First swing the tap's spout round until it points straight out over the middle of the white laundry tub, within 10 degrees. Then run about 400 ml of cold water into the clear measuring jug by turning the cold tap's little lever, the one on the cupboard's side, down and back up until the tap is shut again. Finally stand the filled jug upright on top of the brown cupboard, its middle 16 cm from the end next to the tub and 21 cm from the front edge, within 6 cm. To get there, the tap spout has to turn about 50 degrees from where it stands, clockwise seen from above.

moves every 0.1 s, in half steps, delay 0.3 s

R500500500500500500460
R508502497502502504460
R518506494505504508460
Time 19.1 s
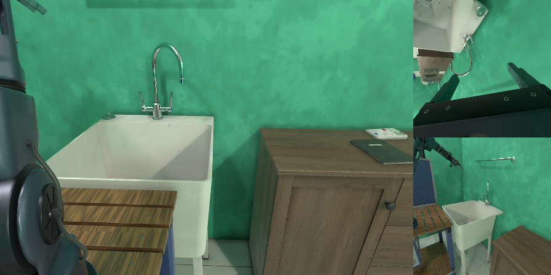C524 R358487487550565558430490571110e414433363

R541516486510510517500
R566526478515516529460
R597534467522524542481
R619542461525530552500
R633548456527534558500
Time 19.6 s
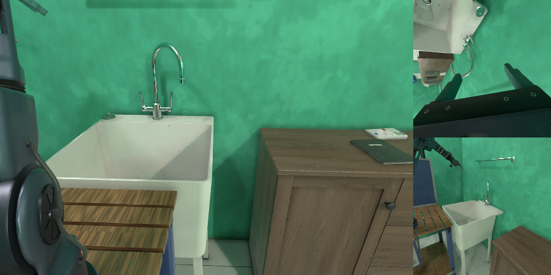C524 R360488486548565558432486572085e416432361

R638552454526536562500
R638552452526538564500
R640552451524538564500
R639552456522538564500
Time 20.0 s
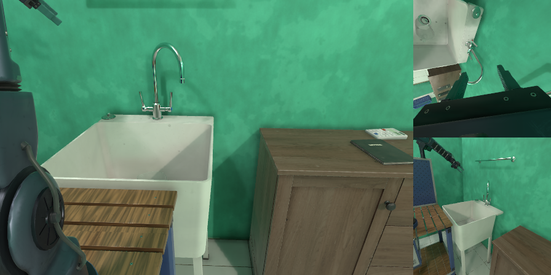C524 R377494481540569561450461577066e425426346

R641552459518538565500
R640550473516540565500
R640550490514540565500
R636548514512540565500
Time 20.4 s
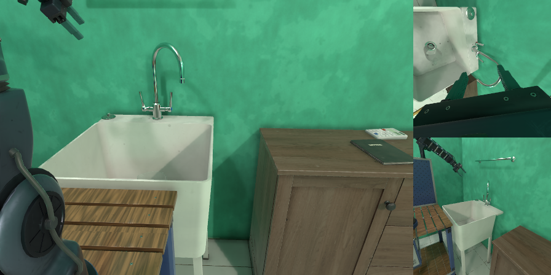C524 R399503473528572564485437577066e431421327

R636548536510540565500
R633546550506540564500
R630546559504538564500
R626544559504538562500
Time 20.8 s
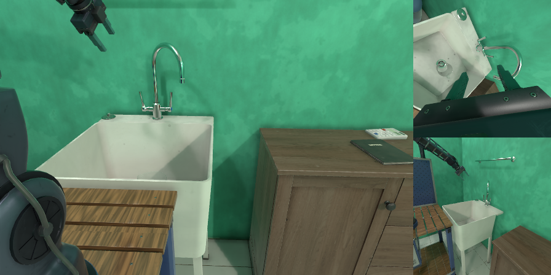C524 R422511470515574566526433569066e434420317

R624542559501538560500
R624542559499538560500e561518579
R628544561496538563500
R626546561496538563500
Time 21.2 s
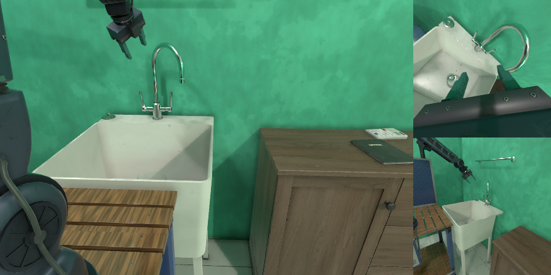C524 R443519478503575566562447558066e439421326

R618542558495536559500
R603536549494532551500
R575526535495524539500
R552518523496516526500
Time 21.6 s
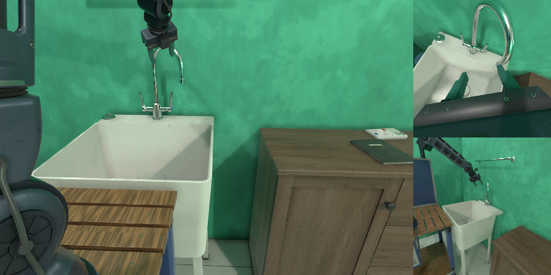C524 R464526487491575566587474542066e450424339

R527508514
hold
hold
hold
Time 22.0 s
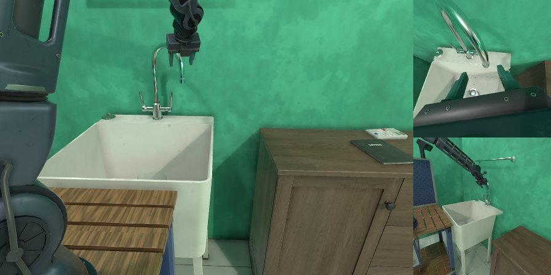C524 R478531494483573566596497528066e461428348

R498504504
R495512510
R492526523
R489538533
R488550543
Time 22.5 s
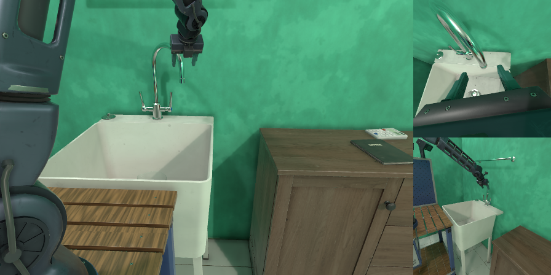C524 R480532495482573566596500527066e463429350

R486558549
R486556549e517530561
R488552547
R489540535
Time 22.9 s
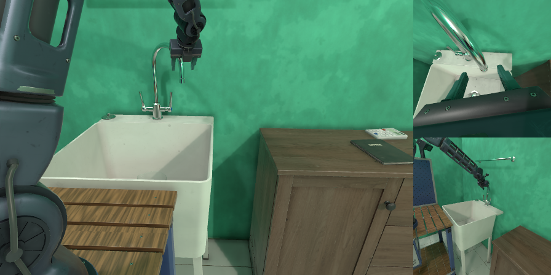C524 R478537499482573566596500527066e465432355

R494528525
R497516514
hold
hold
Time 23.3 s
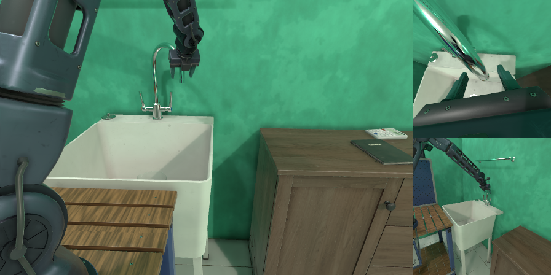C524 R476546507482573566596500527066e468436364

R498500500500500500460
R500500500500500500460
R500500500500500500460
R500500500
hold
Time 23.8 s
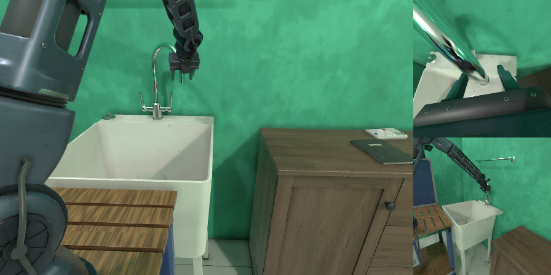C524 R476548509482573566596500527066e469438366

R500500500500500500460
R500500500500500500473
hold
hold
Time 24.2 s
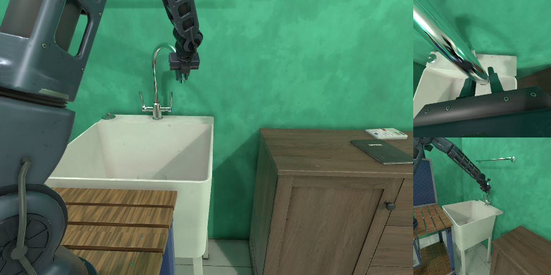C524 R476548509482573566596500527026e469438366

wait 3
R493500495500502500500
R487500487498504500500
R472500474498506500500
R457500464496508498500
R439500451494510499500
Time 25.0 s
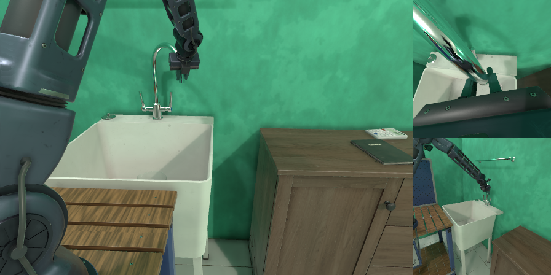C524 R476548509482573566596500527023e469438366

R423500447494512499500
R411500448492514499500
R405500452492516499500
R400500461492516499500e408478476
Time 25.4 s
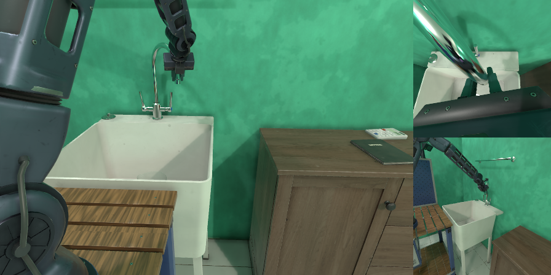C524 R471548504486574565598500521023e464434362

R399500469492516499500e414484480
R406500478494514499500
R416500485494512499500
R437500492496508498500
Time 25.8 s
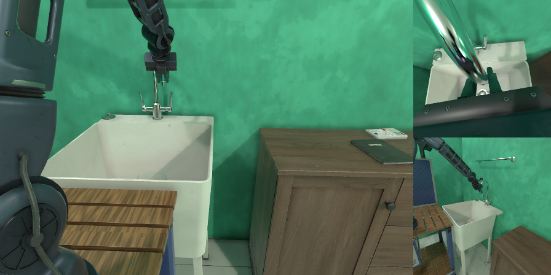C524 R457548496492577563599500512023e449430358

R457500496496506498529
R476500498
hold
hold
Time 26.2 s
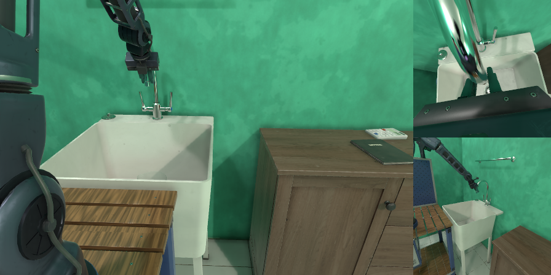C524 R443548493498579561600500504023e437428356

hold
hold
hold
hold
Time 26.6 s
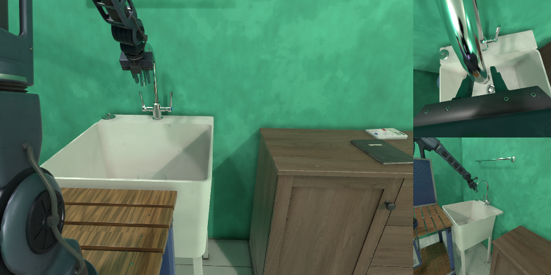C524 R440548493499580560600500502048e433428356

R501502490
R500506478
R502516458498498500500
R505528443492496503500
R510552431480488504500
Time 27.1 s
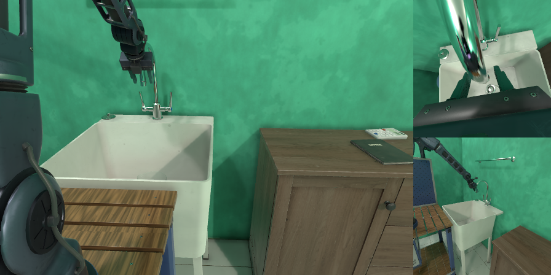C524 R440548492499580560600500503052e433428356

R514574430468480505500
R521602440455468508500
R524620452445460511488e555540594
R531634465447456511500
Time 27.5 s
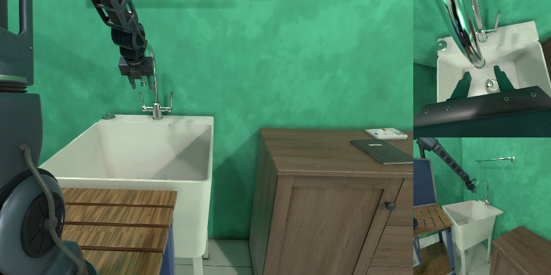C524 R441554483496583555600501506052e436427352

R532640473455456508500
R538644481470458503500
R539646484486462499500
R541646486498464496500
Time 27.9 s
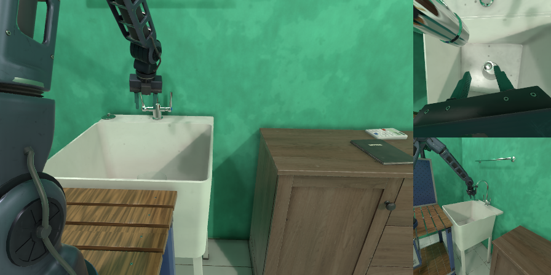C524 R444573476482594528596510526052e445432364

R541646488504466496500e568570582
R541646488506466495500e569576580
R539646490508468495500
R535644491508470495500
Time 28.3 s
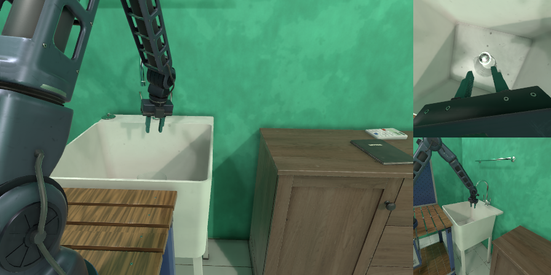C524 R451597473478596515588513545040e456443381

R532640493508474495500
R522624496506480495500
R514606499504486498500
R506578499
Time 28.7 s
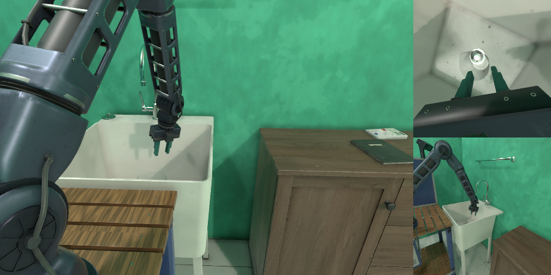C524 R457620471478596514579509561040e468456394

R500552500502496500500
R500528500
hold
hold
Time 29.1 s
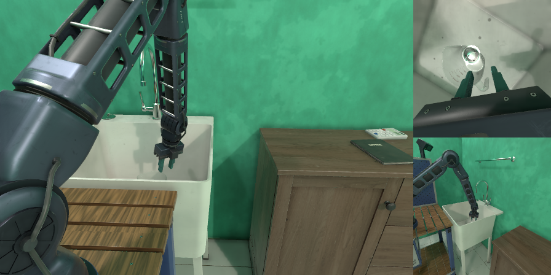C524 R459637471478596514574507567040e477469403

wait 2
R498506500
R496514502
R492530505
R491544507
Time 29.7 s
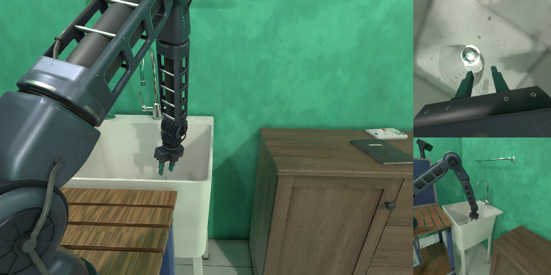C524 R459640471478596515574507567040e478472405

R487558509
R485568511
R483568510
R485562509
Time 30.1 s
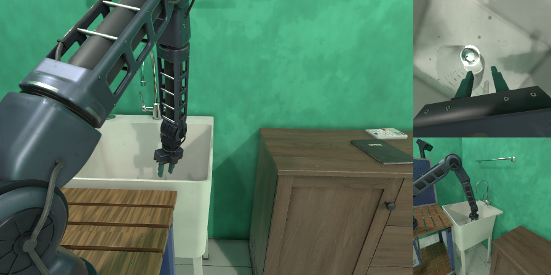C524 R458643472478596515574507567040e479475407

R489546507
R492532505
R496518502
hold
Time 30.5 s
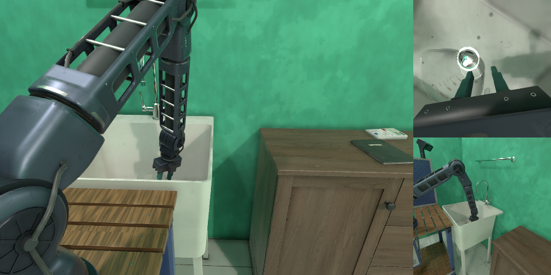C524 R456654473478596515574507567040e480484413

hold
R500498500500500500460
R500498500
hold
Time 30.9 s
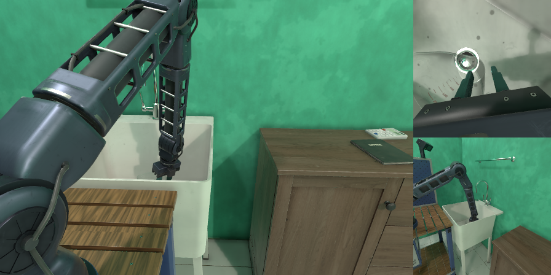C524 R455659474478596515574507567040e480487416

R500500500
hold
hold
hold
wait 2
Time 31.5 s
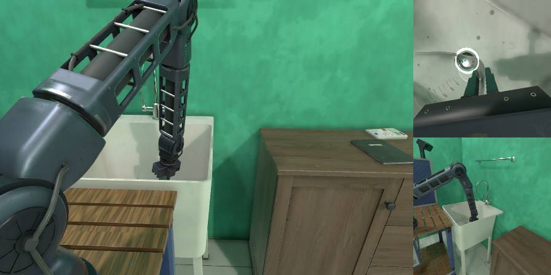C524 R455658474478596515574507567006e480487416

hold
R500494502
R499484506500502500500
R496472522500510500500e472480499
R494464543500518500500e454476502
R488468569500530500500
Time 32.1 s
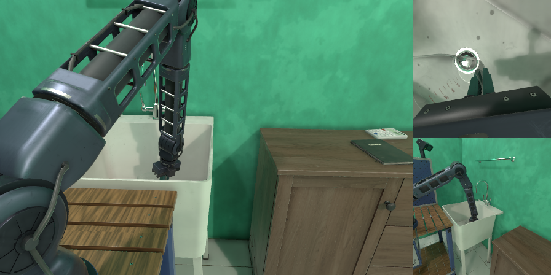C524 R455658474478596515574507567006e480487416

R484480590500540500500
R482500596500542500500
R484518588500540500500
R488528563500530500500
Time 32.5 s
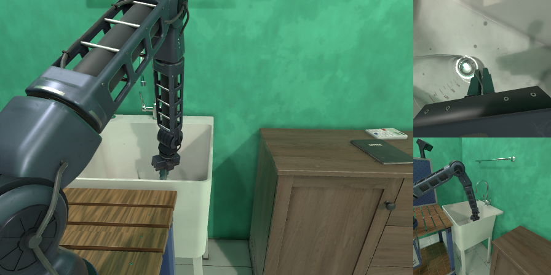C524 R454653481479596517581507559006e474484416

R491530539500520500500
R496522520
R499518508500504500534
hold
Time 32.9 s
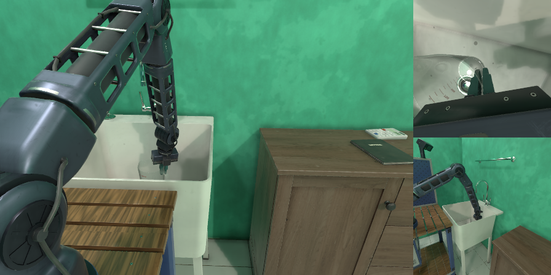C524 R452656495484596521591507541006e463489422

hold
hold
hold
hold
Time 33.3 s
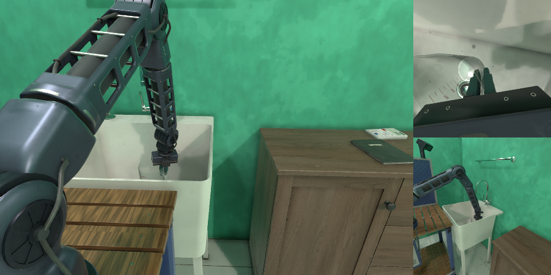C524 R451659496484596521592507538020e461492424

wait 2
R502490498
R504476496
R507450489
R513428487
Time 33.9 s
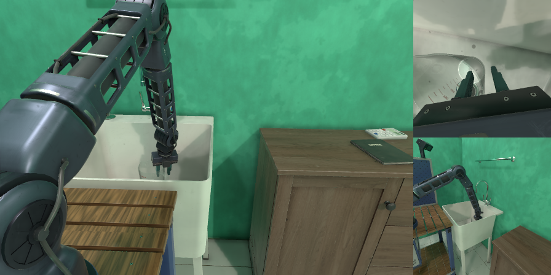C524 R451659496484596521592507538040e461492424

R517400488500502500500
R520382496498504502500
R523366510498510502500e471410442
R524360524500514504500e465416443
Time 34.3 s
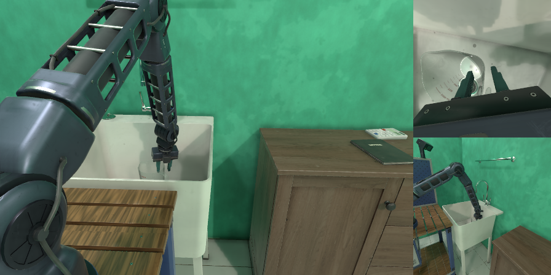C524 R453651495484596522592506538040e461487421

R525354538504518504500
R527352550512522505500
R525350558521524508500
R526348562531526509500
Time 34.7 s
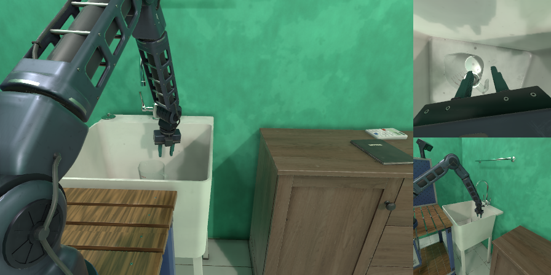C524 R456630496484596522594508533040e458473412

R526346564537526511500
R526348564541526510500
R520356568539524511500
R514368571537522509500
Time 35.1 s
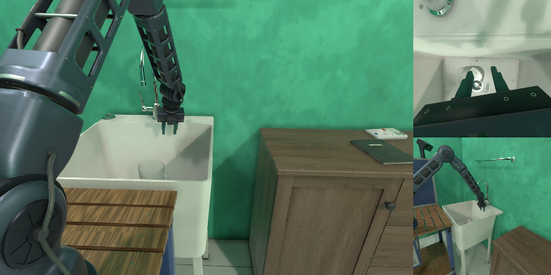C524 R461605506484592536597509521040e457461402

R502390572529516507500e517480468
R494416567521512506500
R489446555
R488470541
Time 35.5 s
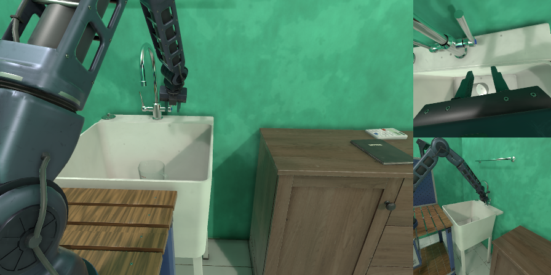C524 R464583517486581556599510510040e465452391

R490486525
R495494512502500500500
hold
hold
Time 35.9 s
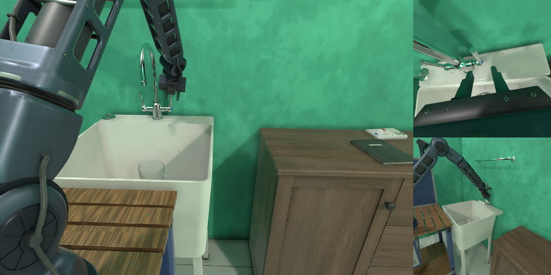C524 R462574525487577562599512507040e463451390

hold
R499500506
R497502514
R493504533
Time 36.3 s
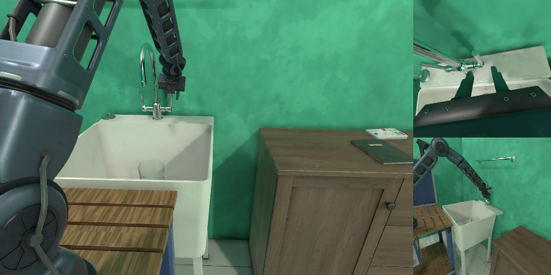C524 R462573526487577563599512507040e463452390

R488506547
R485506558
R485506560
R488504549
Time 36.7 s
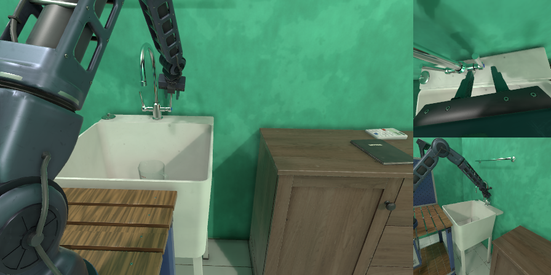C524 R462573529487577563599512506040e462453392

R493502537
R496502520
hold
hold
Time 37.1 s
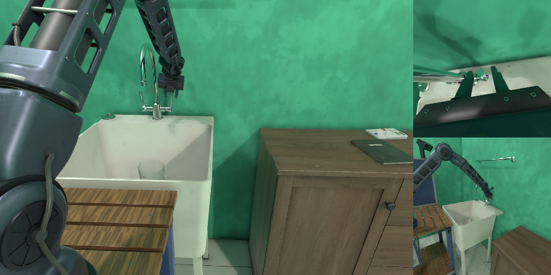C524 R460574538487577563599512507040e458457398

R500498500500500500460
hold
hold
hold
R496500500
